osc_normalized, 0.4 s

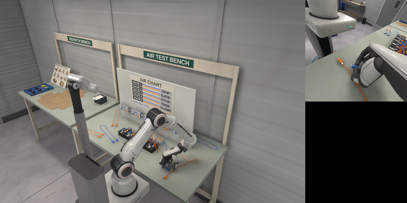R 426 -82 859, -34 -15 -93, -41 91 0, 0, tips 26 53 154, 27 82 155, 9 64 89, -14 61 80, -31 59 72. Base. Camera -537 -763 2063, 67 57 -46, 64 -77 -2

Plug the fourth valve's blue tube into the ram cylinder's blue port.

[0.000, 0.002, 0.194, 0.000, 0.000, 0.000, 1.00, 0.001, -0.019, 0.008, -0.005, 0.018, 0.008, 0.000, 0.000, 0.000, 0.000, 0.000, 0.000, 0.000, 0.000, 0.000, 0.000, 0.000, 0.000]
